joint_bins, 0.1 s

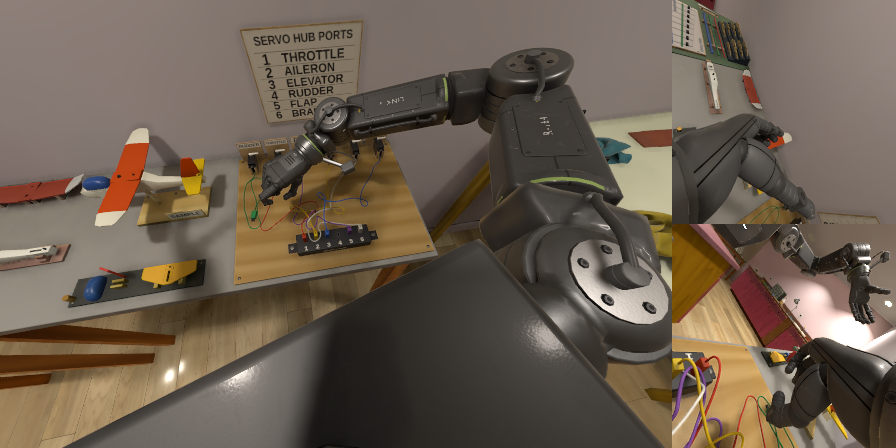R joints 92 49 -108 109 -29 39 90, 422 -35 91, 1 44 -90, -28 86 42, 16, tips 14 20 90, 14 60 91, 5 36 63, -8 34 55, -18 33 50. L joints -12 106 42 141 -111 60 -12, 461 211 361, 68 -69 -25, -56 -71 43, 81, tips 13 10 103, 18 -89 104, 3 -89 105, -11 -90 102, -24 -88 86. Torso joints 704. Base. Head -26 60. Camera 113 -28 491, 44 -21 -87, -43 -90 0

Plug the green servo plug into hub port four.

132 119 123 121 130 125 142 42 128 130 128 128 127 128 128 128 128 128 128 128 128 128 128 128 128 128 128 128 128 128 255 128 128 128 128 128 128 128 128 128 128 128 128 128 128 128 128 128 128 128 128 128
